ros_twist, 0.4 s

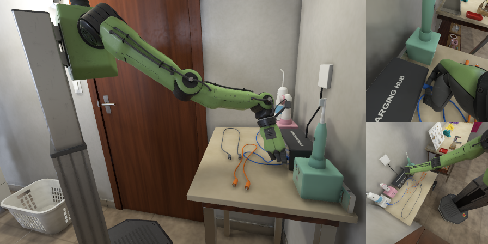R 512 -562 28, 44 -10 -89, -77 -55 -32, 0, tips 14 36 106, 18 56 109, 6 45 62, -10 43 56. Base. Camera -115 -851 373, 54 79 -27, 81 -58 -9

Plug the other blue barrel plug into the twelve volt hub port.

twist: {linear: {x: 0.003, y: -0.005, z: -0.007}, angular: {x: 0.02, y: 0.01, z: 0.02}}
gripper: {position: 0.000}
thumb: {thumb_x: -0.005, thumb_y: -0.011, thumb_z: 0.014}
index: {index_x: -0.003, index_y: 0.011, index_z: 0.016}
middle: {middle_x: 0.000, middle_y: 0.000, middle_z: 0.000}
ring: {ring_x: 0.000, ring_y: 0.000, ring_z: 0.000}
cmd_vel: {linear: {x: 0.000, y: 0.000}, angular: {z: 0.000}}
